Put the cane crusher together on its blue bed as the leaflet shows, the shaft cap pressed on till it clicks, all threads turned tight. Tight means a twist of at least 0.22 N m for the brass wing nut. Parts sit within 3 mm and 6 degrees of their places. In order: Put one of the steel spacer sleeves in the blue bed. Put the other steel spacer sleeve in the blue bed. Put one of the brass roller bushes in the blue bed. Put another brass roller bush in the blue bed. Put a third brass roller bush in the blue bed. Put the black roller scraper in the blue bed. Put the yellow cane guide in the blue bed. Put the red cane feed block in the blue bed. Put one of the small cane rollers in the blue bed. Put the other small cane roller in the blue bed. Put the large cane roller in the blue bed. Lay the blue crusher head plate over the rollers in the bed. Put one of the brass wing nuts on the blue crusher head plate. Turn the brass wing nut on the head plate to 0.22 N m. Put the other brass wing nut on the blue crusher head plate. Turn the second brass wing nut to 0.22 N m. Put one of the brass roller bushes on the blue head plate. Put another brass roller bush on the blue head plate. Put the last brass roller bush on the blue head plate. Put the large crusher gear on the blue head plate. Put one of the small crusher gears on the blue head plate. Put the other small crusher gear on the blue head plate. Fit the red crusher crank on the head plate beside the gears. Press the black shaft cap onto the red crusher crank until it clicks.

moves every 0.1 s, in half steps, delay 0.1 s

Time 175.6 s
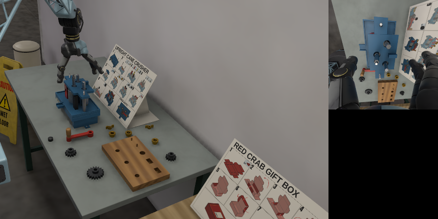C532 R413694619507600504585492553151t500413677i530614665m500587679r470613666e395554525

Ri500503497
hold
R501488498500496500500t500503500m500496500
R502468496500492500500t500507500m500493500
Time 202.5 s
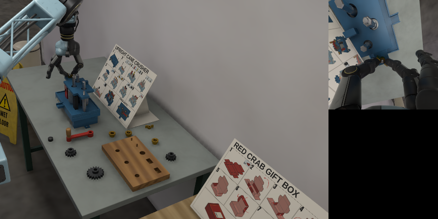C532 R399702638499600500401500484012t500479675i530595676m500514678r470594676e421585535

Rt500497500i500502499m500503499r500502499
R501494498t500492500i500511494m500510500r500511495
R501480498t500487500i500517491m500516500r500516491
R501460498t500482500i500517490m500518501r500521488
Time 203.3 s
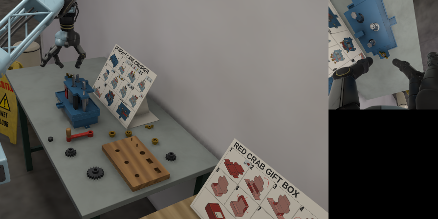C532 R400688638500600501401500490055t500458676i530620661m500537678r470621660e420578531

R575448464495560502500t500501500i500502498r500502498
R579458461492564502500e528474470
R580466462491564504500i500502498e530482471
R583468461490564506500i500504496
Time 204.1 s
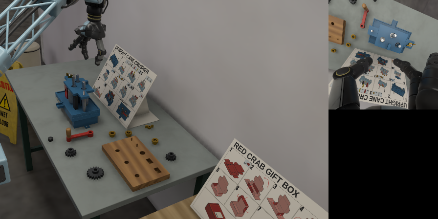C532 R432672622493600494429499571057t500458676i530622659m500539678r470624657e430564518

R582484459494566511500
R581486460497564510500
R582492459497564510500
R581496458499564511500
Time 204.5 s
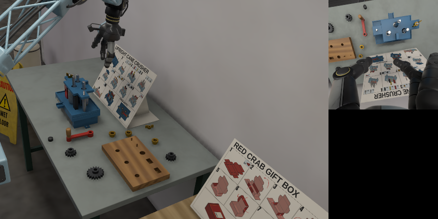C532 R449669614484599497469498595057t500458676i530622659m500539678r470624657e437562510

R582500459500564512500
R581500456501564510500
R582506456501564510500
R581514458503564511500
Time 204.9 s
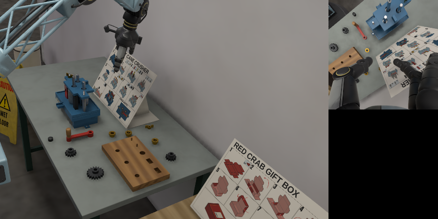C532 R465669606477597506516498599057t500458676i530622659m500539678r470624657e444559502

R581522458506564510500
R581526458507564508500
R579536457508564507500
R576546457508562507500
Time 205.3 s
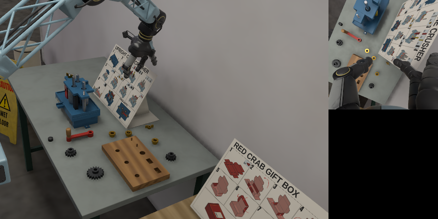C532 R482673598476595520558497581057t500458676i530622659m500539678r470624657e451556492

R575558459510560508500e535506462
R569568463511556506500e537514466
R560580467510548503500
R549588473510542503500
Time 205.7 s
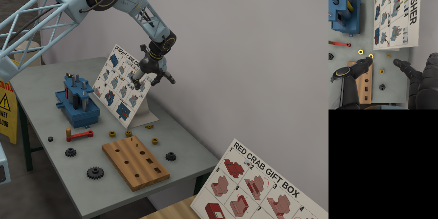C532 R497686591483592534586497550057t500459676i530622659m500539678r470624657e457557485

R539596478510534503500
R533602482511526501500
R521604487511518501500
R514604492511512501500
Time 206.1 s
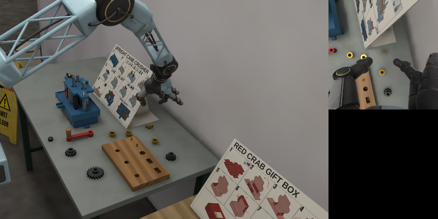C532 R505706586490590543596497529057t500459676i530622659m500539678r470624657e465566482

R507606495507508499500
R503604504
R492586532
R485566556
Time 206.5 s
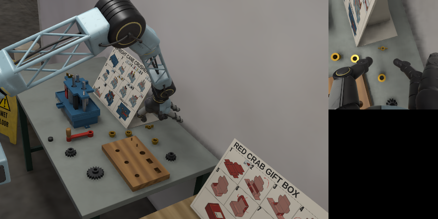C532 R507727586492588547597497524057t500459676i530622659m500539678r470624657e474580482

R485546560
R487532548
R493516526
hold
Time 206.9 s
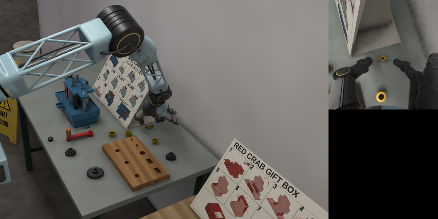C532 R504736597491588547597496524057t500459676i530622659m500539678r470624657e473591491

hold
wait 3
R500500500
R499500502
hold
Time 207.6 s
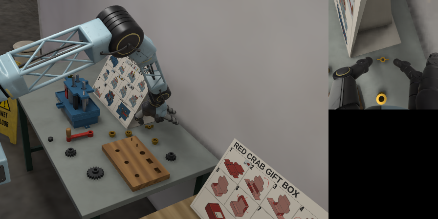C532 R504736597492588547597496524057t500459676i530622659m500539678r470624657e473592492

hold
hold
R500516504500496500500i500503497m500499500
R500530509499492502500t500504500i500502498m500494499r500499501
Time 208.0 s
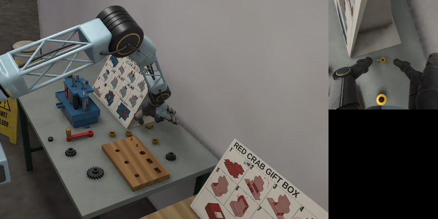C532 R504736598492588547597496524057t500459676i530622659m500539678r470624657e473592493

R501538507t500501500i500503497m500498500r500501500
R501530503t500503499i500503497m500496499
R500516500t500501500i500505496m500501500
hold
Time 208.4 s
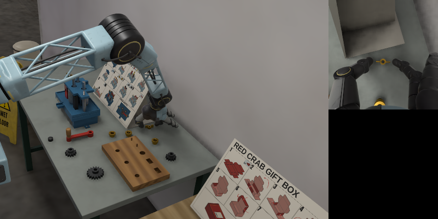C532 R504742599489588546596497528052t500460676i530621660m500536678r470625657e474599494

Ri500504496
Ri500501499
Rt500501500m500499500
R500502500501500498500t500505500m500495500
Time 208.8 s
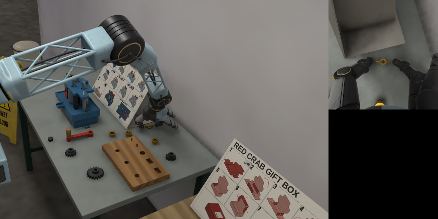C532 R504743599489588547596497528052t500461676i530625656m500536678r470625657e474599494

Rt500508500m500492500
Rm500495500
R502502501t500503499i500498502m500496499r500498502
Rt500506499i500493506m500492498r500493506
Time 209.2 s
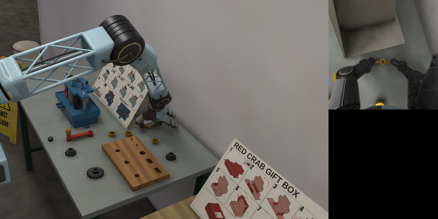C532 R504743599490588547596497528041t500466676i530625657m500530678r470625657e474599494

hold
Ri500492506r500492506
Ri500492506m500493499r500492506
Ri500492506r500492506
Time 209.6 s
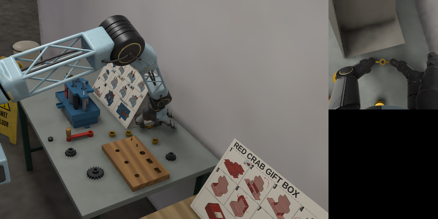C532 R504743599490588547596497528038t500467675i530617663m500528677r470617664e474599494

Rt500506499i500492505r500492505
R501502498i500492505r500492505
R504502493i500492505r500492505
R509502487501502498500i500492505m500492498r500492505
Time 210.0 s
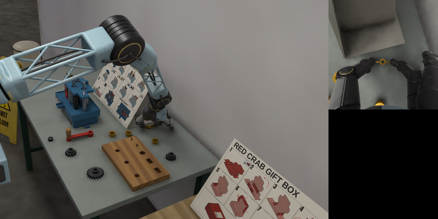C532 R504743599490588547596497528038t500467676i530607670m500528678r470607670e475599494

R518504476i500492505r500492504
R523504467
R529504456
R531504453i500499500r500495502
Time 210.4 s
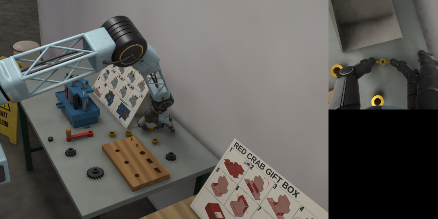C532 R507743594491588547596496527038t500468675i530599675m500529678r470599674e476599491

R531504453
R525504459
R520504468i500498500
R514504478
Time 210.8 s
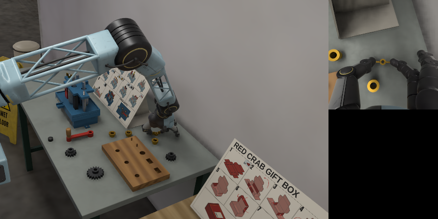C532 R513743586491587548596495527038t500468676i530598675m500529678r470597675e480598484

Ri500497501
R503504495
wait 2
Rt500503499m500496499r500499501
R501502498t500499500m500499500r500501500
Rm500501500r500500499
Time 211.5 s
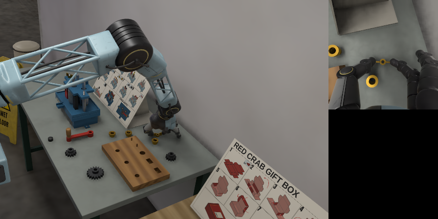C532 R514743584491588548596495527038t500468675i530595676m500529678r470597675e481598482

R501500498499500502500t500499500r500499500
R503500499486500501500t500499500m500501500r500499500
R502498501473498499500t500498500m500501500r500500501
R498496508465498497500t500494500i500502499m500505500r500501500
